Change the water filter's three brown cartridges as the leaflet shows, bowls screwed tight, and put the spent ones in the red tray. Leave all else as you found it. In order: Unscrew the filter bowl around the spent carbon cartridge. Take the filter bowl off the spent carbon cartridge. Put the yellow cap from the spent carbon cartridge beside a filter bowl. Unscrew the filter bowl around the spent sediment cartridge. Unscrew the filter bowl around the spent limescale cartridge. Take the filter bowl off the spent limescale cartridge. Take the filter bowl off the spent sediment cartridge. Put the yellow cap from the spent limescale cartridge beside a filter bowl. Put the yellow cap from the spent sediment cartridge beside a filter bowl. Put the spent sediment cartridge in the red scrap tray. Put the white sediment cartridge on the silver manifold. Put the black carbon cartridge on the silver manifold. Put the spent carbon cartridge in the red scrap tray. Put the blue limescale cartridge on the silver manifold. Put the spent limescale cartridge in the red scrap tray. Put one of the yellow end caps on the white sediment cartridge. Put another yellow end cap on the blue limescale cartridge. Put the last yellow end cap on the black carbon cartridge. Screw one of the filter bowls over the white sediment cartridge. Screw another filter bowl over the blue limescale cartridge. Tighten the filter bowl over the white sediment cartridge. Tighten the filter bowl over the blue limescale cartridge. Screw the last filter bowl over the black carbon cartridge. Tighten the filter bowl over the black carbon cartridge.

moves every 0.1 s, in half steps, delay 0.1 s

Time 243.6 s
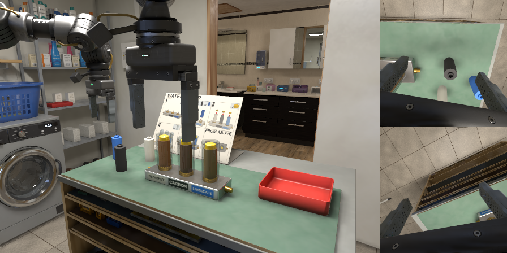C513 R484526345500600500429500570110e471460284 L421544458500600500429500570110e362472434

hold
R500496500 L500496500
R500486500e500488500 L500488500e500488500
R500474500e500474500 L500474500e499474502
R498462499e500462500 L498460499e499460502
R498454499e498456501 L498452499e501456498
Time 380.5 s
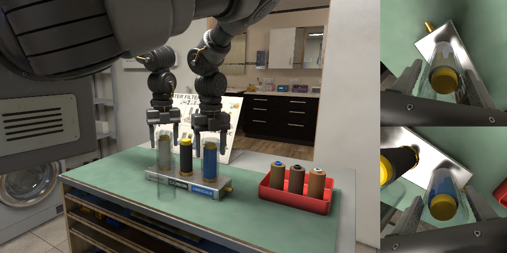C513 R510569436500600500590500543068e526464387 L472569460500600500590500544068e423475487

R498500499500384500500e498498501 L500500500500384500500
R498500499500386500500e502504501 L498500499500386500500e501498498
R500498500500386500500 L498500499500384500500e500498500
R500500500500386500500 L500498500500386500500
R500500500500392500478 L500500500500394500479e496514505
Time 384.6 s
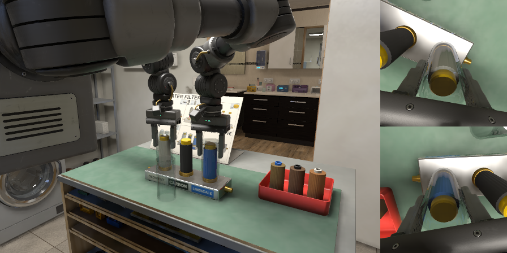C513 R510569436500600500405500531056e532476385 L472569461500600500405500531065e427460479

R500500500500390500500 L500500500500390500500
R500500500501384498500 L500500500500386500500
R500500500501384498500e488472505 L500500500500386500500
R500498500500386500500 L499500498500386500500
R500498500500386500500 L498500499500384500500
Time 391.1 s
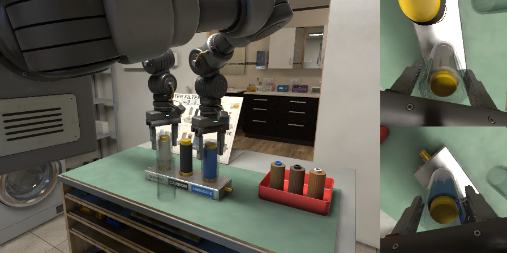C513 R510570436500600500429500430067e530472386 L472570460500600500428500430068e425467483

R500500500502384501500 L500500500500384500500
R500500500501386498500 L500500500500386500500
R498498499501384498500 L500500500500384500500
R498498499500386500500 L500500500500384500500e499516504
R500500500500386500500e493488502 L500500500502386501500
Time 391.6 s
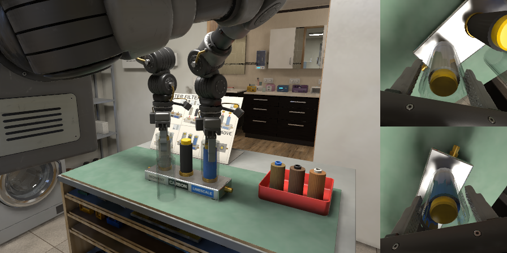C513 R510570436500600500525500403067e527465387 L472570461500600499525499403068e424473486

R501500498500386500500e500500500 L499500498502386501500
R501500498500386500500e502504499 L501500498500386500500
R500500500500384500500e502504499 L500500500500384500500e499504502
R499500502500384500500e505506497 L499502502500384500500
R500498500500384500500 L500500500500384500500e500498500
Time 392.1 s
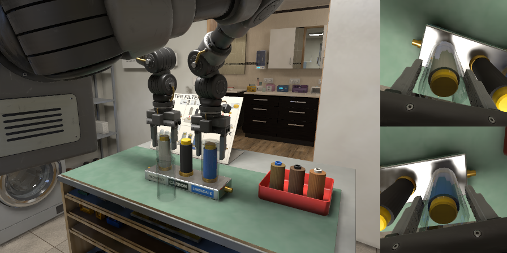C513 R510570436500600500596500473067e527466387 L472570461500600500596500473068e423476487

R501500498500394500479e498496501 L498500499500394500479e501496498
R500500500500432500500 L501498498500434500500
R500500500500484500500 L501500498500484500500
R500500500500544500500 L500500500500544500500
R500500500500590500500 L500500500500590500500
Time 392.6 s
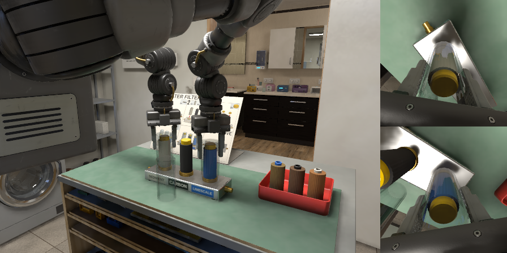C513 R510570436500600500600500510056e527466387 L472570460500600500600500510056e424475487

R500500500500610500500 L500500500500610500500e507476489
R500500500500614500500 L500500500500614500500
R500500500500614500500 L498500499500614500500
R500500500500616500500 L498500499500616500500
R500500500500616500500 L498500499500616500500e511474484
